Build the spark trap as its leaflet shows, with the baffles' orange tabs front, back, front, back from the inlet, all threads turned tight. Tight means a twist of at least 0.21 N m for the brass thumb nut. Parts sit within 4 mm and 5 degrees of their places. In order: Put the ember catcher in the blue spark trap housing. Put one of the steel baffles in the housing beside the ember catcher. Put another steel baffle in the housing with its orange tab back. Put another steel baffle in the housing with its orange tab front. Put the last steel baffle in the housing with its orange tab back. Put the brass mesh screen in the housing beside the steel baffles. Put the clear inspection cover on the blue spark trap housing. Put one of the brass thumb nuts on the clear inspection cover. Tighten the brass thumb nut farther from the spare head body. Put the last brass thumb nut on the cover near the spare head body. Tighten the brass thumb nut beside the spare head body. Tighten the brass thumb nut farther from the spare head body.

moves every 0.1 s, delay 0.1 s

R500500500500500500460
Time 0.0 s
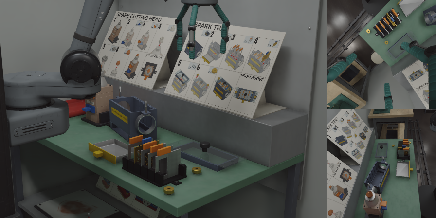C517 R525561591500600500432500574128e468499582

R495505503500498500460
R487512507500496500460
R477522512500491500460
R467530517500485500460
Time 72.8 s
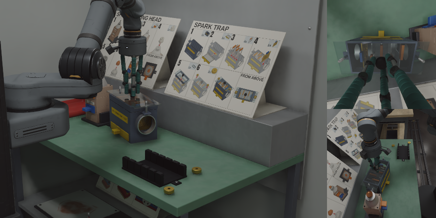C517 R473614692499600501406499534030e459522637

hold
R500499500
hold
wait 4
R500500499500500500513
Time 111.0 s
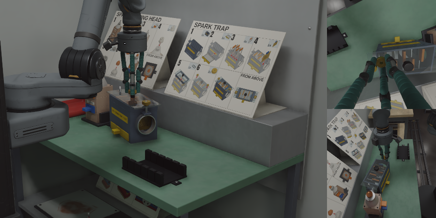C517 R472605676500600499407500538027e456509626

R483489556501481500500
R483490557501483499500
R483492557501486499500
R484494552501491499500
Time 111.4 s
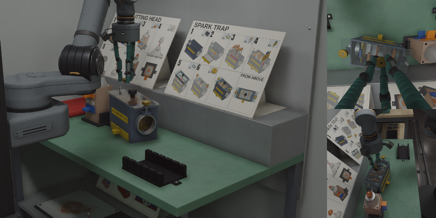C517 R465601700500600500401500511027e452516647

R486497544501496500500
R490500531
R495503519
R499502508
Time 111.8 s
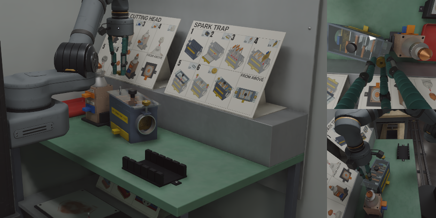C517 R460600717499600500400499505027e448523660

hold
R500500500
hold
hold
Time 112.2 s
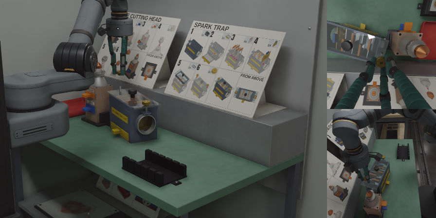C517 R460600718500600501400500505027e448523660

hold
R500511499
R500521499
R500525500500500500500e504511501
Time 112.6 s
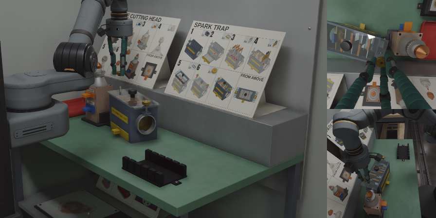C517 R460604718500600500400500506027e448525660

R500521500
R500512500500500500500
R499504500
R499500500
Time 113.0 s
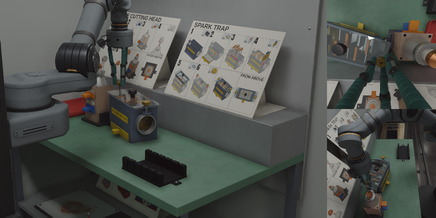C517 R460611718500600500400500506027e449528661

hold
hold
hold
R500500500500491500500
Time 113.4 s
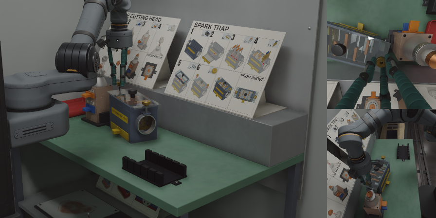C517 R459611718500600500400500506027e449527661

R500502500500475500500
R500503500500465500500
R499503500500462500500
R499503500500461500500
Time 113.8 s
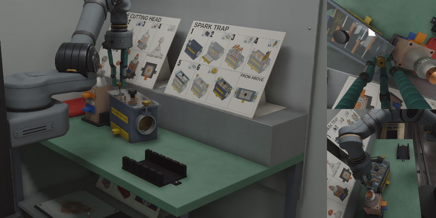C517 R459612718500600500408500461027e449527661

R500503499500460500500
R501503499500460501500
R501503499500461501500
R501503500500461500500
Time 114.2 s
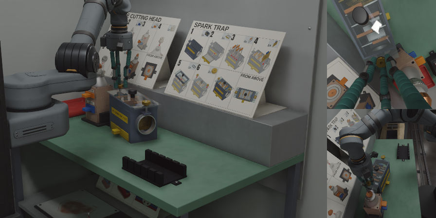C517 R459614718499600500446500416027e449527661

R501503500500461500500
R501503500500461500500
R500503500500461500500
R501503500500461500500
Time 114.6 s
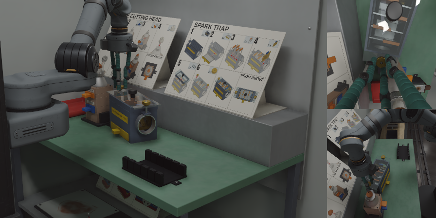C517 R459615718500600500501500400027e449528661

R500503501500460500500
R500503501500459500500
R499503500500459500500
R500503499500468500500
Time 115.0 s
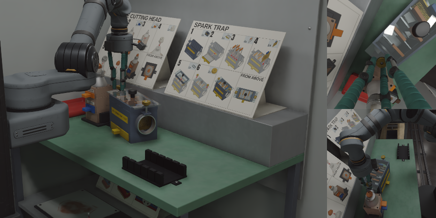C517 R459615718499600500555500416028e449527662

R500503499500482500500
R501503500500493500500
hold
hold
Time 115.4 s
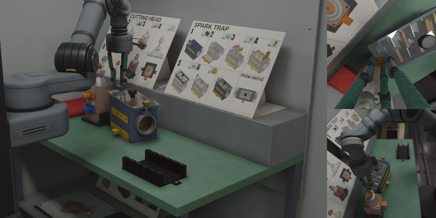C517 R459615718500600500567500425027e449527661

R500502500499508500500
R500502500499524500500
R499502500500539500500
R499502500499548499500
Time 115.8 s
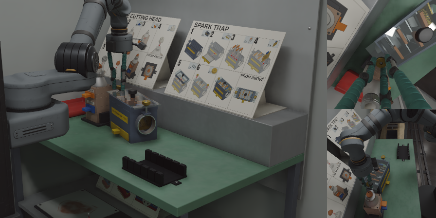C517 R459615718500600500541501409027e449527661

R500502500499552500500
R500502500499552500500
R500502499499552500500
R500502499500553500500
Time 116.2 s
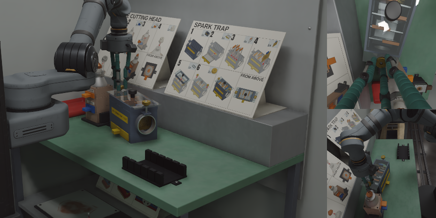C517 R459615718500600500466500406027e449527662

R500502499499553500500
R500501499499552500500
R499501499499552500500
R499502499499553500500
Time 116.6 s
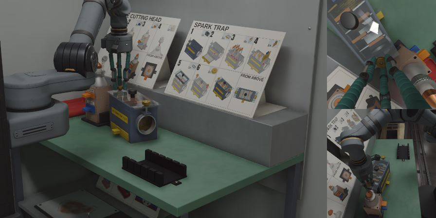C517 R459615718500600500410500457027e448526662

R499502499499551500500
R499502499499551500500
R499501499499552500500
R499501499499552500500
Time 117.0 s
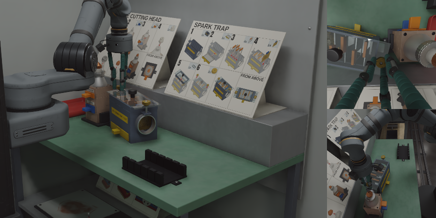C517 R459615718500600501405500532027e448525662

R499501499499551500500
R499502499499552500500
R499502499499551500500
R499502499499551500500
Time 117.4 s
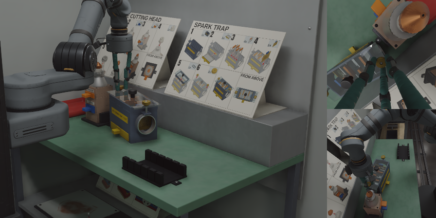C517 R460615718500600501454499589027e448525662

R499501499499551500500
R499501499499552500500
R498502499499551500500
R498502499499551500500
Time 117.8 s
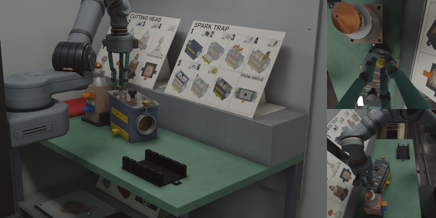C517 R460615718500600501528499596027e447524662

R498501499499552500500
R499501499499552500500
R499501500499551500500
R499501500499551500500
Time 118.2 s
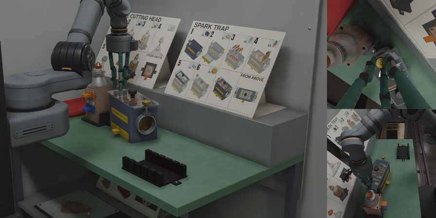C517 R460615718500600500587500549027e447523663

R499501500499551500500
R499502500499550500500
R499502500499546500500
R499501500499538500500
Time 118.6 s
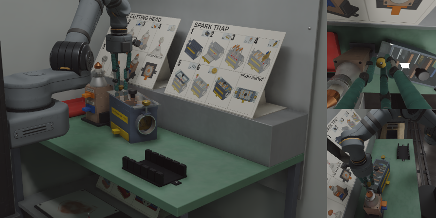C517 R459615718500600500597500477027e446523663

R499501500499520500500
R499501500500506500500
hold
hold
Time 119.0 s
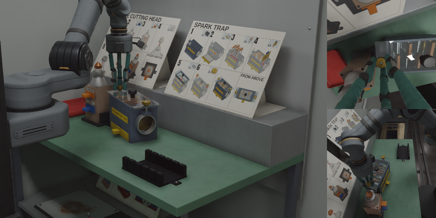C517 R459615718500600500591500460027e446522663

R500500500500500500500
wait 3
R500500500500500500510
R500500500500500500509
hold
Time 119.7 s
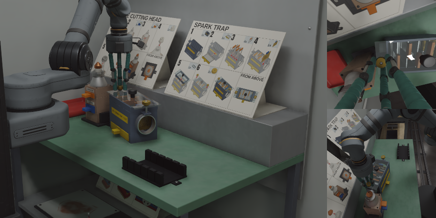C517 R459615717500600500591500459032e446522663

hold
R500500500500496500500
R500501500499481500500
R500501500499464501500
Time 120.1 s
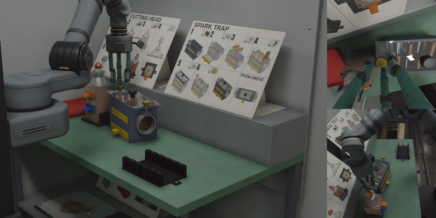C517 R459615717500600500596500471036e446523664

R499501500500452501500
R500501500501446500500
R500500500501442500500
R500500500500442500500
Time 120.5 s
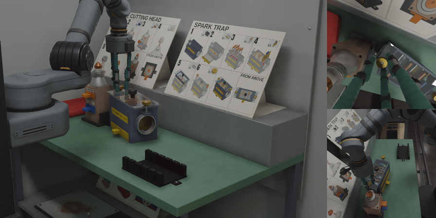C517 R459616718500600500588500547036e446523663

R500500500500442501500
R500500500500442501500
R501500500500442500500
R500500500500441500500
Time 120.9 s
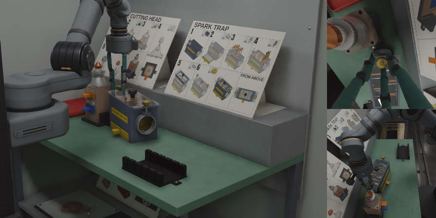C517 R459616717500600500521500598036e447524663

R500500500500442501500
R500500500500442501500
R500500500500442500500
R500500500500442500500
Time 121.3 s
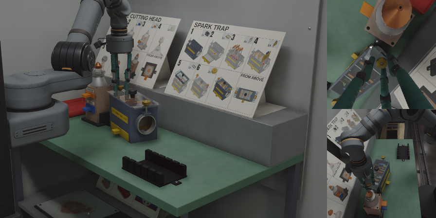C517 R459616717500600500438500579036e447524663

R500500500500443501500
R500500500500443501500
R500500500500443500500
R500500500500441500500
